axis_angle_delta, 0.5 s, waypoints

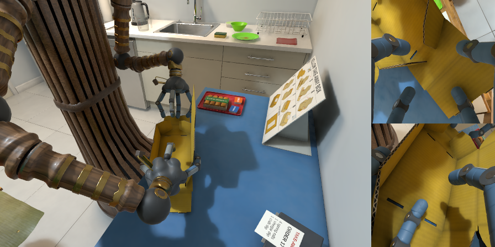R 541 -284 829, -28 84 -46, 95 30 -1, 155, tips 0 -90 179, 45 0 179, 26 84 173, -25 -1 179. L 432 -22 844, 23 -59 -78, -96 -29 -6, 98, tips 0 59 179, 59 0 179, 0 -59 179, -59 0 179. Base. Camera 803 -721 1408, -33 71 -62, 92 39 -3

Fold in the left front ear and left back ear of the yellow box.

right position: -0.1 0.0 -0.2; rotation: 0.93 0.35 -0.04 0.7; gripper: 13.9; thumb: 0.0 0.2 -0.1; index: 0.1 0.0 0.0; middle: 0.1 -0.4 0.0; ring: -0.4 0.0 0.2
left position: -0.3 1.0 -1.1; rotation: 0.57 -0.25 -0.78 21.9; gripper: 9.9; thumb: 0.0 0.0 0.0; index: 0.1 0.0 0.0; middle: 0.0 -0.1 0.0; ring: -0.1 0.0 0.0
base: 0.0 0.0 0.0
